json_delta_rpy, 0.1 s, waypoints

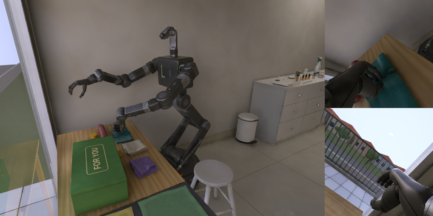R 756 -172 1032, 50 -2 -87, 87 -4 50, 50, tips 15 14 125, 21 79 125, 4 79 125, -13 79 122, -28 82 110. L 516 18 731, 2 0 -100, 14 99 0, 3, tips 16 -41 122, 21 -61 126, 4 -58 125, -12 -55 122, -27 -55 109. Base. Camera 1001 1274 1419, -53 -77 -35, -82 57 -1

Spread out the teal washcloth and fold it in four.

{"right": {"position": {"x": -0.7, "y": 0.3, "z": 0.3}, "rotation": {"roll": 0.2, "pitch": 0.2, "yaw": -0.1}, "thumb": {"thumb_x": 0.0, "thumb_y": 1.0, "thumb_z": 0.0}, "index": {"index_x": -0.1, "index_y": -0.6, "index_z": 0.0}, "middle": {"middle_x": 0.1, "middle_y": -0.9, "middle_z": -0.1}, "ring": {"ring_x": 0.0, "ring_y": -0.1, "ring_z": 0.0}, "little": {"little_x": 0.1, "little_y": -0.6, "little_z": -0.1}}, "left": {"position": {"x": -0.1, "y": 0.8, "z": 14.0}, "grip": 0.00, "thumb": {"thumb_x": 2.0, "thumb_y": -23.1, "thumb_z": -11.2}, "index": {"index_x": -1.2, "index_y": 18.0, "index_z": -7.1}, "middle": {"middle_x": 0.4, "middle_y": 7.5, "middle_z": -3.3}, "ring": {"ring_x": -0.6, "ring_y": -0.5, "ring_z": -0.2}, "little": {"little_x": 0.2, "little_y": -0.9, "little_z": 0.0}}, "base": {"forward": 0.1, "left": 0.3, "turn_left": 0.0}}
